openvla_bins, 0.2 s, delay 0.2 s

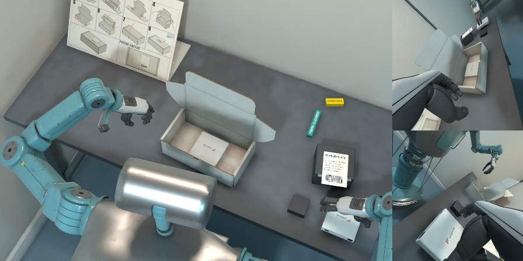R 439 254 1699, 7 41 91, -90 -36 23, 96, tips 15 -21 118, 21 115 119, 4 116 120. L -178 -27 1762, -2 45 89, -95 27 -15, 26, tips 15 -26 124, 21 -67 125, 4 -67 125. Base. Camera 2454, -1 -52 -85

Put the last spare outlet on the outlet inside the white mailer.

128 131 135 128 128 128 255 128 128 128 128 128 128 128 128 128 128 128 128 128 128 128 69 128 128 128 128 128 128 128 128 128 128 128 128
